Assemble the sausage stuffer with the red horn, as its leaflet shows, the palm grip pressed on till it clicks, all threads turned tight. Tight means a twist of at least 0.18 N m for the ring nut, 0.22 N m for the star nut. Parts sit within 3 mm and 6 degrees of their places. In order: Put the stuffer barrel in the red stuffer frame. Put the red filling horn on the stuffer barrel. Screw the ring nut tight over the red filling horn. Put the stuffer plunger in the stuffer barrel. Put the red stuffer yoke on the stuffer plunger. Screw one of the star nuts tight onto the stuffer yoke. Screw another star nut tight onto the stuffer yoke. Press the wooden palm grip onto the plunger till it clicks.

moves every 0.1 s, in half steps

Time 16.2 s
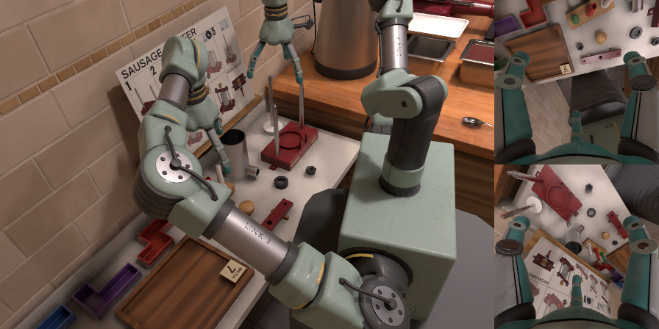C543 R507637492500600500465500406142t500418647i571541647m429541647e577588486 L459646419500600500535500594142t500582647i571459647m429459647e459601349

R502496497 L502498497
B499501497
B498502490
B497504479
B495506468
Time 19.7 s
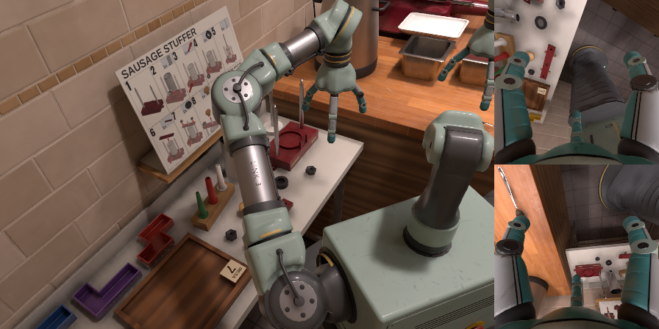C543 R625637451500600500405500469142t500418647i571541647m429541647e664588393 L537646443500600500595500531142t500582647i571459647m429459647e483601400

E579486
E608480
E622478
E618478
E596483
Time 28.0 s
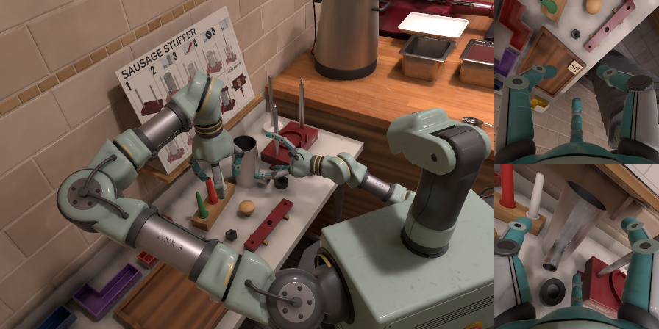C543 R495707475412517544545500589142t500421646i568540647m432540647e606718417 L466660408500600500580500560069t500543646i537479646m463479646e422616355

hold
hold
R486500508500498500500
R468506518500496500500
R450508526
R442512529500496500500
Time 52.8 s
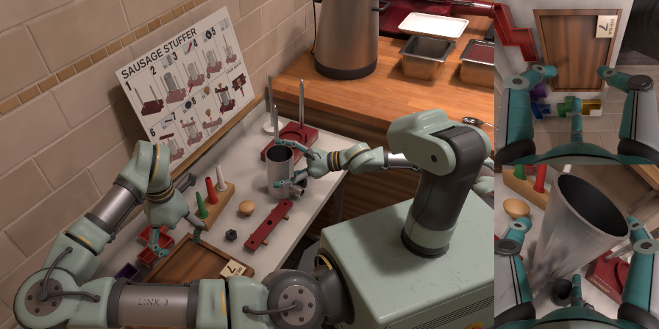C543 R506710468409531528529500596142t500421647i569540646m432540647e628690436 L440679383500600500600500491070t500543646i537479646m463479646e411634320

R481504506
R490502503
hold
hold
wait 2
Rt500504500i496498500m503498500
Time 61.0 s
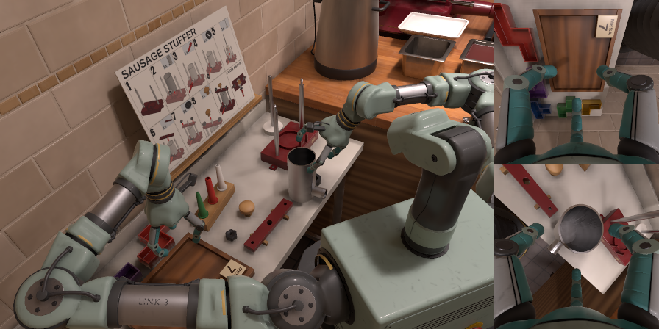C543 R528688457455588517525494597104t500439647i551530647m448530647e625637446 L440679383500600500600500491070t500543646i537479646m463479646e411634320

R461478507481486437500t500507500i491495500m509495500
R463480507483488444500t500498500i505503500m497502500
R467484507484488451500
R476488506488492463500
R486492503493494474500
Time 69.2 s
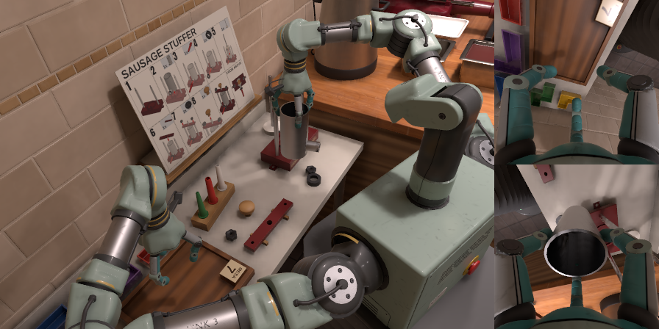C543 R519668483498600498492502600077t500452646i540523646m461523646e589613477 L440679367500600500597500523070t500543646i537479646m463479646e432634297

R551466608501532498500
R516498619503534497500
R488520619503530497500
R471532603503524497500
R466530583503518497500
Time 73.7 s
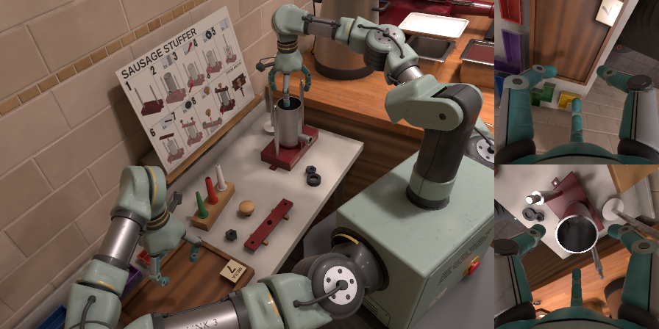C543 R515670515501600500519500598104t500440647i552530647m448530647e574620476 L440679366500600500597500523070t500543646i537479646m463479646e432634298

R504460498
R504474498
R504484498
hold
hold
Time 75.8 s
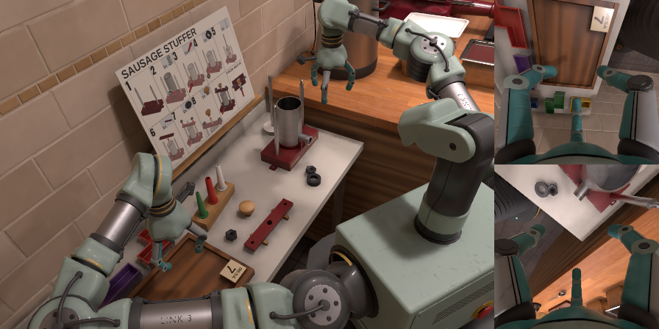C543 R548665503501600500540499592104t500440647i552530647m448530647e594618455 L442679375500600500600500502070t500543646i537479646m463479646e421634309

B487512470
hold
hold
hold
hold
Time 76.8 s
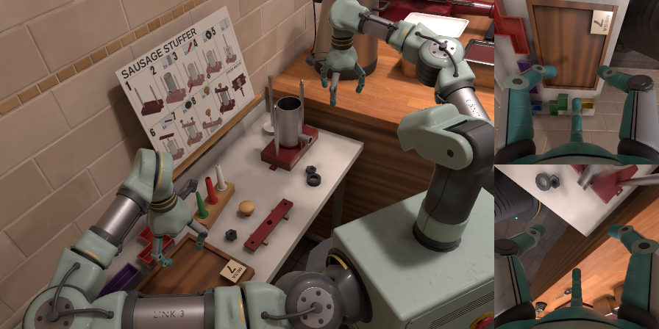C543 R553666502501600500543500590104t500440647i552530647m448530647e598618449 L442679377500600500600500498070t500543646i537479646m463479646e418634312

hold
hold
hold
L509500509511506496500t500498500i498501500m502501500
L518506524521514492500t500490500i496502500m504502500
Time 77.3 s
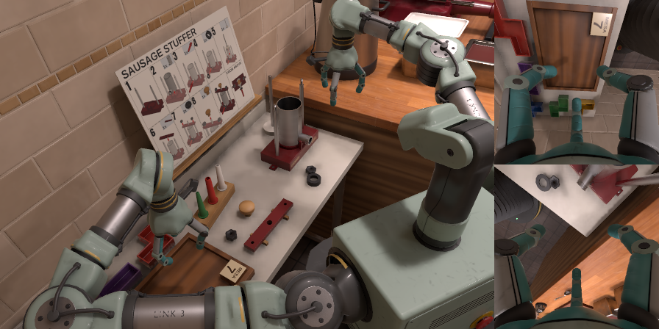C543 R553666502500600500543500590104t500440647i552530647m448530647e599618449 L443680378501600503600499496068t500542646i536479646m464479646e418634312

L529514542535522485500
L539518553547528480500t500495500i496502500m504502500
L546520563554530474500t500498500i496502500m504502500
L550518569559528472500i496502500m504502500
L552518574562524471500i500501500m500501500
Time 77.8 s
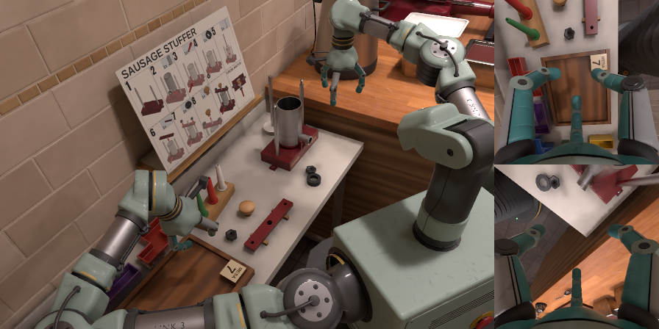C543 R553666502500600500543500590104t500440647i552530647m448530647e599618449 L451684392521592534596488474054t500534646i530482646m470482646e418641306

L552518579563520467500t500492498i492505498m508505498
L552520583562516465500t500499500i498501500m502501500
L555520587561512462500t500494499i492504498m508504498
L557518592560506461500t500504501i502499501m498499501
L560518596559500459500m498499501
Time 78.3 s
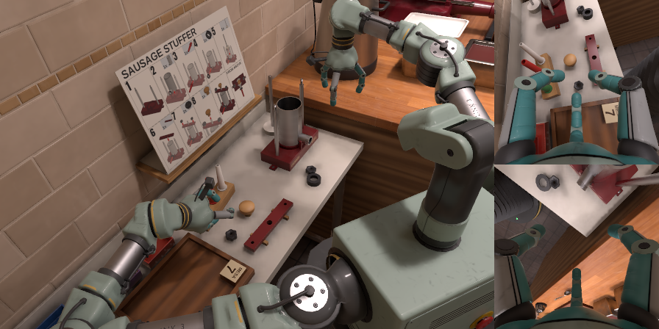C543 R553666502500600500543500590104t500440647i552530647m448530647e598618449 L464688411546560565588479458044t500530646i526485646m474485646e418647304

L558516595554494459500
L555514591547488460500
L549514589539482463500
L547514585534478465500e499570583
L548514588527468466500e503564598
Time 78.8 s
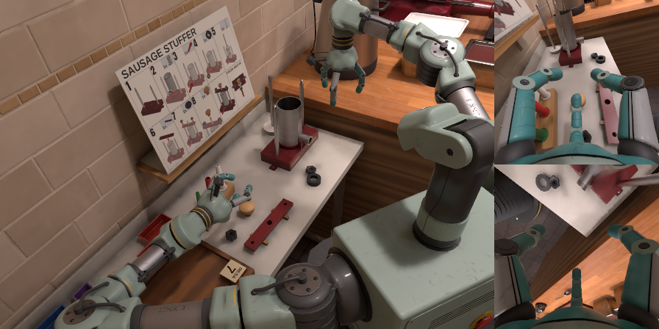C543 R553666502500600500543500590104t500440647i552530647m448530647e599618449 L474690431550523583585467458050t500533646i529484646m472484646e417656318

L547510590522458466500
L538514586513446473500
L525520575504438482500
L509522553496436494500
L498522532491434505500
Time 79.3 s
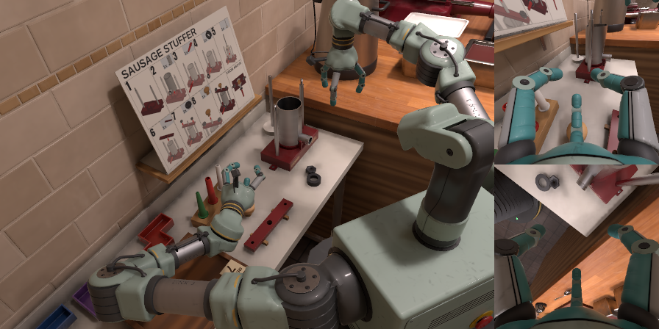C543 R553666502500600500543500590104t500440647i552530647m448530647e599618449 L479692447521511597588456485050t500533646i529484646m472484646e420665341

L485524513488434512500
L476526500485434519500
L467528489484434526500
L464530481484436530500
L458530476485438533500
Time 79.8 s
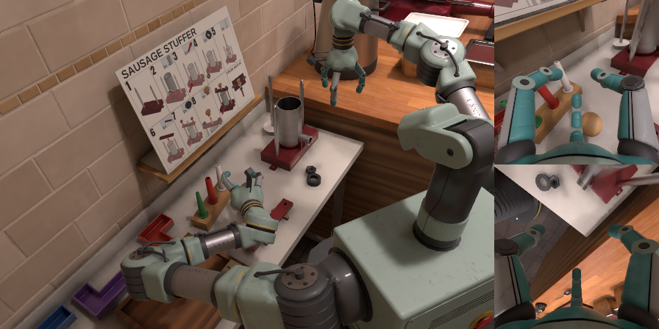C543 R553666502500600500543500590104t500440647i552530647m448530647e599618449 L471700447468520593589472537050t500533646i529484646m472484646e428676358

L454532470486440535500
L453530468488444536500
L456530467489450534500
L462522472492462527500
L472516479493472521500
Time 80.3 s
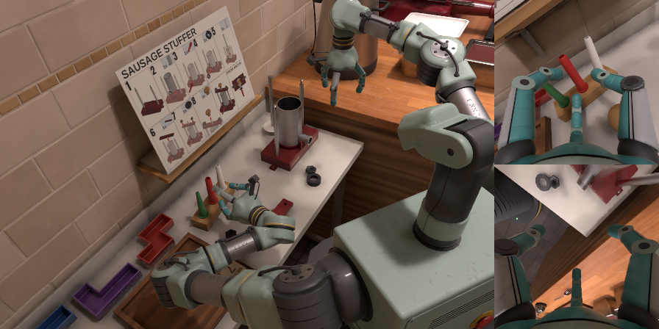C543 R553666502500600500543500590104t500440647i552530647m448530647e599618449 L461706441435516574575494566050t500533646i529484646m472484646e438694362

L483508485496482514500
L491504491498490508500
hold
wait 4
L502498496
hold
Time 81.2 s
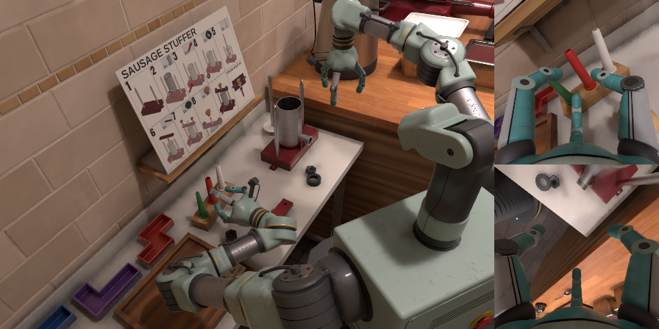C543 R553666502500600500543500590104t500440647i552530647m448530647e599618449 L458707439429513569569500572050t500533646i529484646m472484646e441697361

hold
L488500508
L476502520
L464502530
L463502533
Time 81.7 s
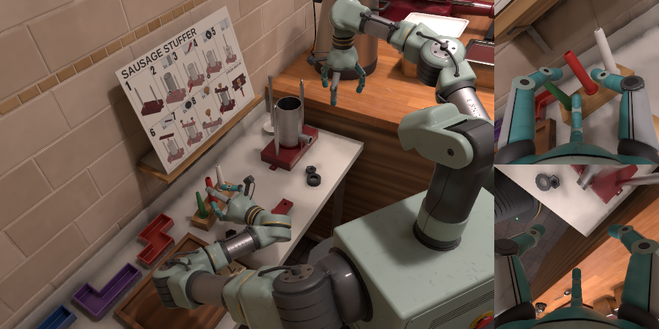C543 R553666502500600500543500590104t500440647i552530647m448530647e599618449 L454708443429513569569500572050t500533646i529484646m472484646e439694362

L467502529
L475502521498500499500
L486500511
L493498506
hold
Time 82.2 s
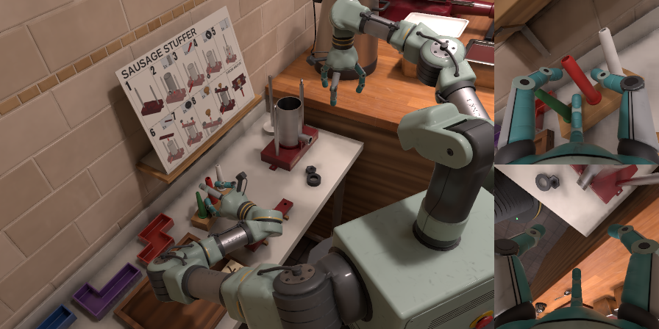C543 R553666502500600500543500590104t500440647i552530647m448530647e599618449 L449709447429514569569500572050t500533646i529484646m472484646e437690363

hold
L501498498
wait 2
Lt500492500i493504500m507504500
Lt500489500i490506500m510506500
Lt500488500i490506500m510506500
Lt500489500i490506500m510506500
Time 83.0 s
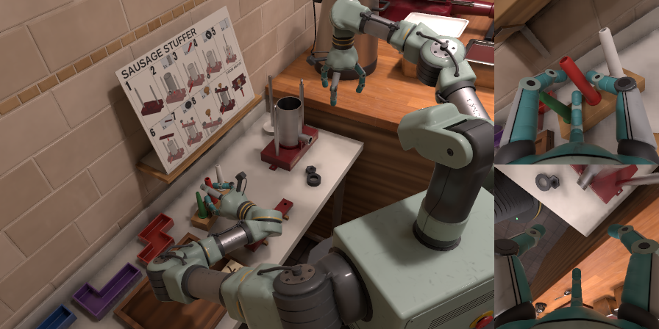C543 R553666502500600500543500590104t500440647i552530647m448530647e599618449 L449709447429514569569500572034t500525646i522487647m478488647e437689363

Lt500497499i496502498m504502498
Lt500495497i493504496m506504496
Lt500492495i492506494m508506494
Li494506497m506505497
L501490498t500490496i495506498m505505498
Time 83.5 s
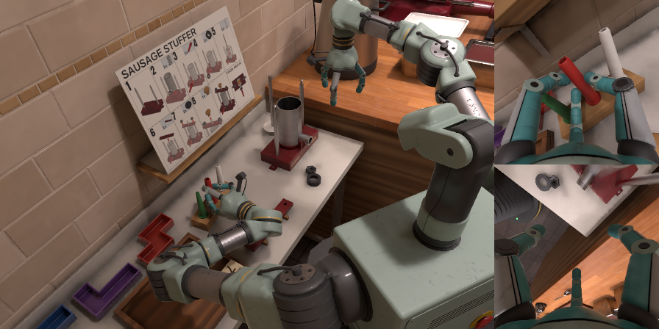C543 R553666502500600500543500590104t500440647i552530647m448530647e599618449 L449709447429514569569500572022t500522646i515490644m486491644e437689363

L501478498i496506498
L501464498t500491497i494505497m506505497
L501456498
L505456494
L512460488
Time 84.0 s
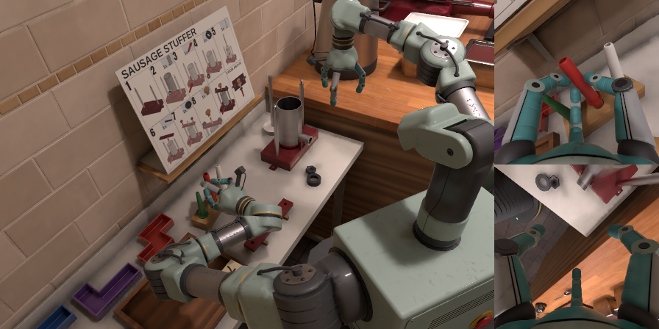C543 R553666502500600500543500590104t500440647i552530647m448530647e599618449 L449704447429514569569500572020t500521646i513490645m488490644e436688364

L523468478
L532478469
L535484468
L530490472e514520502
L522492481
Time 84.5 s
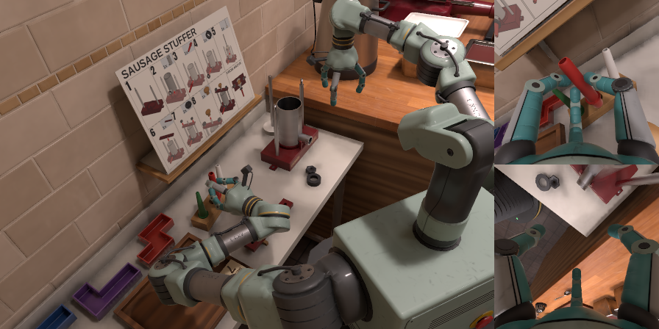C543 R553666502500600500543500590104t500440647i552530647m448530647e599618449 L455699441429514569570500572020t500521646i513490644m488490644e438692363

L512494488
L506496492
hold
hold
hold
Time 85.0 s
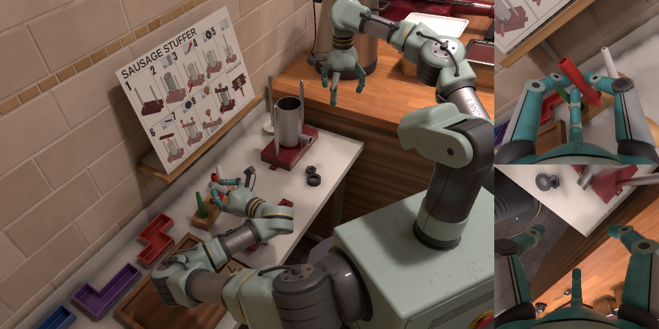C543 R553666502500600500543500590104t500440647i552530647m448530647e599618449 L456698440429514569569500572020t500521646i513490644m488490644e439693363

L499496502501504489500
L496494505501508478500
L491490509501512459500
R502498496 L492488514501514445500
L492486516499512436500
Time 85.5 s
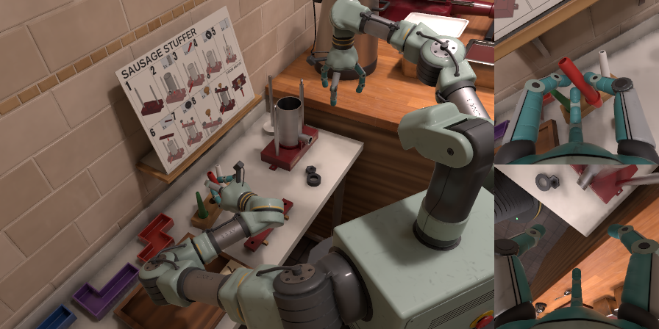C543 R553666502500600500543500590104t500440647i552530647m448530647e599618449 L455698442439530573572483567020t500521646i513490644m488490644e434687361

L500486515496510432500
L504486515495504429500
L511486514494498431500
L516486514492492430500
L520488514490488431500
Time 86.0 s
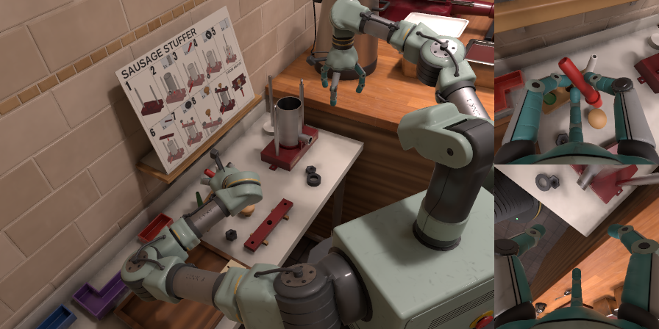C543 R553666502500600500543500590104t500440647i552530647m448530647e599618449 L457697446462559571555452569019t500521646i513490644m488490644e428677358

L525488512487484432500
L530488512486480434500
L536488512485476438500
L541490512484472440500
L545492512481468441500
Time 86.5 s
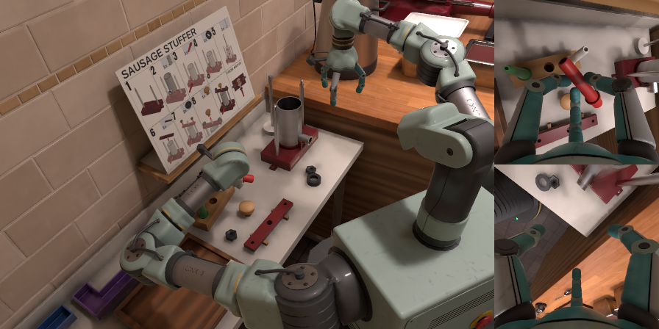C543 R553666502500600500543500590104t500440647i552530647m448530647e599618449 L463696448482578560521443579019t500521646i513490644m488490644e429671363

L548492511480464442500
L552492511479460446500
L557494511477458450500
L559494510478456452500
L564494510478454452500
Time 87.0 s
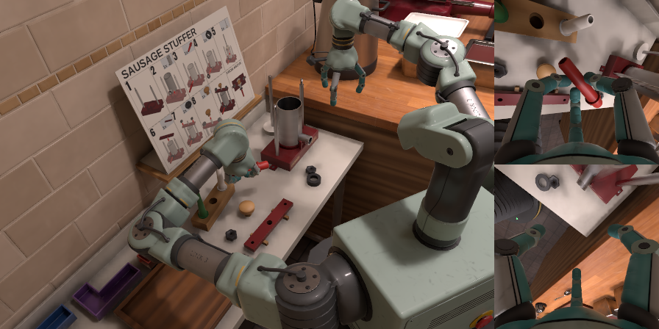C543 R553666502500600500543500590104t500440647i552530647m448530647e599618449 L476695450502590543471460587019t500521646i513490644m488490644e433665372

L568496509479452455500
L570498510478450457500
L574500512477448459500
L576500513476448461500
L579500514478446461500
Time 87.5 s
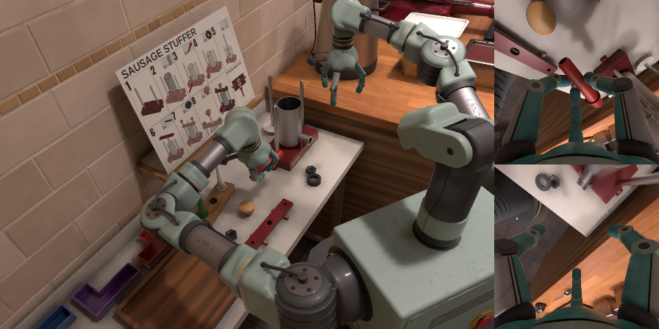C543 R553666502500600500543500590104t500440647i552530647m448530647e599618449 L492696453517594531432489572019t500521646i513490644m488490644e439661381

L581502515479444464500
L583504516481442465500
L585504517483442466500
L586506520485442467500
L587508522485440466500
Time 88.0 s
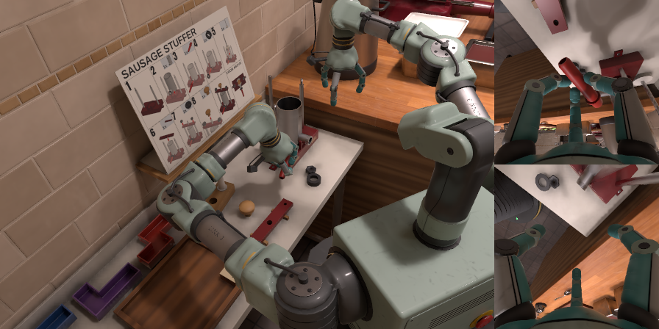C543 R553666502500600500543500590104t500440647i552530647m448530647e599618449 L510697457529592528409518537019t500521646i513490644m488490644e446660389

L586510524486440467500
L587512527489440466500e545528532
L586514528492440465500e545538527
L584516532494438464500
L581518535499438464500
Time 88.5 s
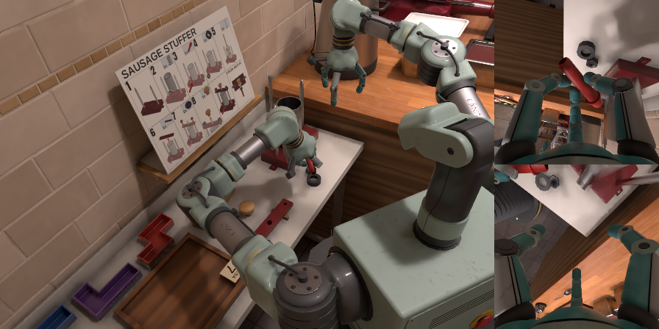C543 R553666502500600500543500590104t500440647i552530647m448530647e599618449 L529700464537586536410542492019t500521646i513490644m488490644e456665396

L578520540501440465500
L574524545506442463500
L570526550509442462500
L564528553514442460500
L559530558518444460500
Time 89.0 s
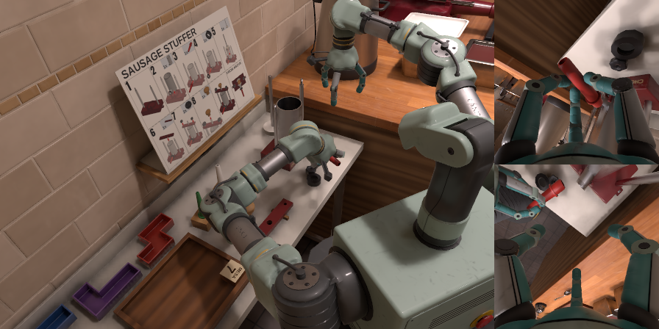C543 R553666502500600500543500590104t500440647i552530647m448530647e599618449 L543705474539575554432563462019t500521646i513490644m489490644e467677399

L548530559522450462500
L538528557522458466500
L525522547519468473500
L515516534515478481500
L507510519512486488500
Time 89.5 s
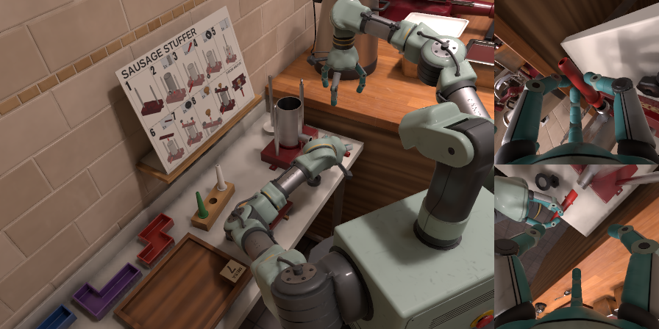C543 R553666503500600500543500590104t500440647i552530647m448530647e599618449 L551711487536556574463582456019t500521646i513490644m489490644e479693397

L502506510
L501500503503496497500
L500496500503498499500
L499496497
hold
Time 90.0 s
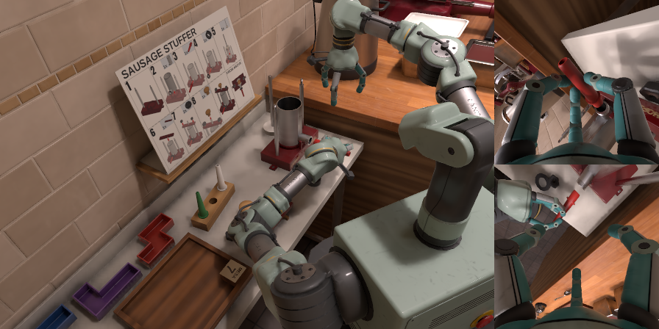C543 R553666503500600500543500590104t500440647i552530647m448530647e599618449 L552712488535554577466584457019t500521646i513490644m489490644e481696396

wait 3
L497496497
Li496507498
hold
L497496497
hold
hold
L491498500
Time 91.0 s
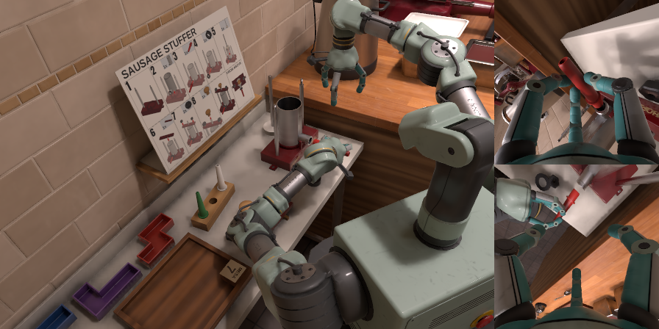C543 R553666503500600500543500590104t500440647i552530647m448530647e599618449 L551712488535554577466584457019t500521646i512490645m489491644e481696396

L484498506500498500500
L478498510
L477496511
L474496514
L473496516
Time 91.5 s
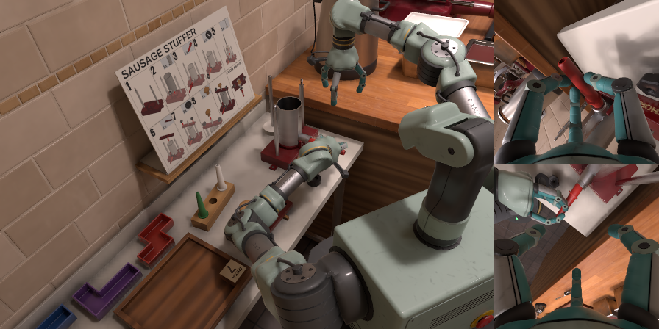C543 R553666503500600500543500590104t500440647i552530647m448530647e599618449 L548712490534554577466584457019t500521646i512490645m489491644e479695396

L467496518i496507496m501505498
L465498519
L472498513t500492497i496505497m502504499
L486498507t500497499i497501499m503502499
Lt500504503i505496505m495496505
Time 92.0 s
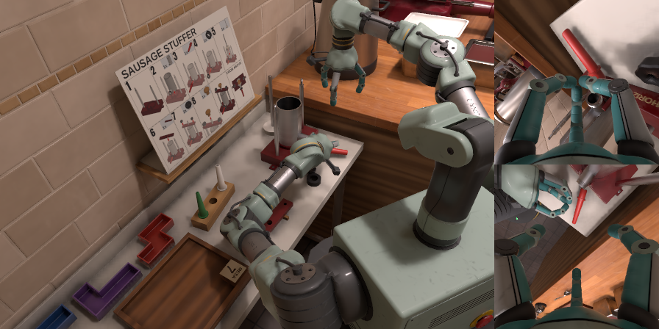C543 R553666503500600499543500590104t500440647i552530647m448530647e599618449 L542712494534554577466584457004t500512643i508496641m492496642e477693396

L499496497i505496504m495497504
Lt500500501i500500501m500500501
Lt500501501i501499501m499500501
Lt500497499i497502499m503502499
Lt500501501i503498502m497498502
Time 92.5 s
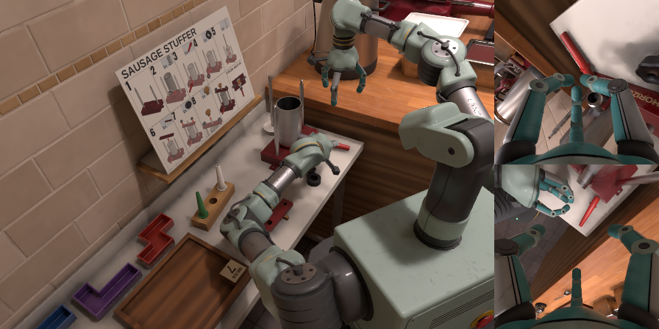C543 R553666502500600500543500590104t500440647i552530647m448530647e599618449 L542712494534554577466584457011t500515646i511494645m489494645e477693396

Lt500501501
hold
hold
R503506499509492500500t500506500i498499499m502499499 L490494484498498504500t500501500i501499500m499499500
R504516506517482501500t500515500i491495499m509495499 L477490469496494509500
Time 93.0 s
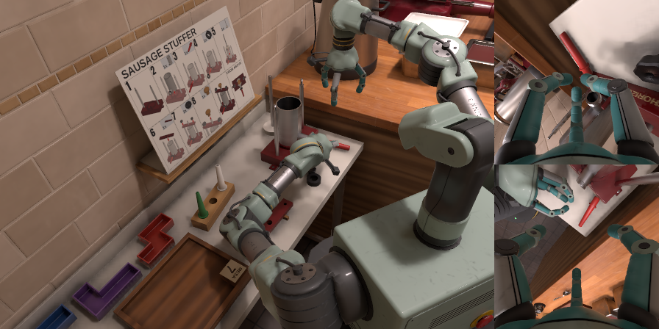C543 R553667503500600502541498591100t500443647i551529647m449529647e599618449 L541712493533554577465583456016t500516647i514492646m486492646e476693396

R506530511530468501500t500513500i490494500m510494500 L455486444490488513500
R509538515538456500500t500507500i489494500m511494500 L441484427485486517500
R509540515543448498500t500502500i489494500m511494500 L426482411478482519500
R506538516544444496500t500508500i490494500m510494500 L418482405476482518500
R505536513543444493500t500511500i490494500m510494500 L415482402474484514500
